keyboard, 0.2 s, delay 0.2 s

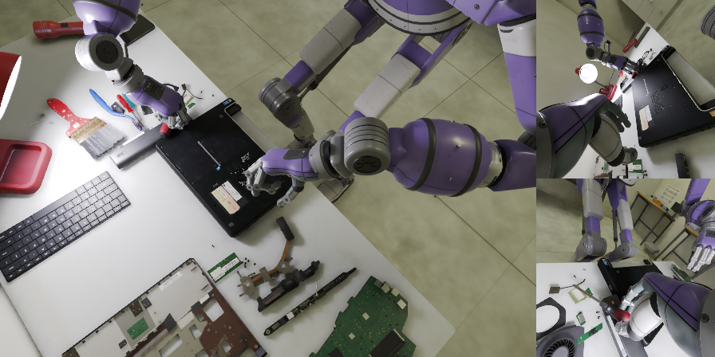R -173 752 530, 0 100 0, 97 0 -23, 16, tips 15 30 124, 23 61 125, 6 61 125, -10 40 60. L 54 662 305, -25 91 -34, 88 6 -48, 36, tips 15 -21 124, 24 -72 125, 7 -72 125, -10 -40 66. Base. Camera 788, 7 89 45, 100 -8 0

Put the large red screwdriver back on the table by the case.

R> r9 x15 L> x1
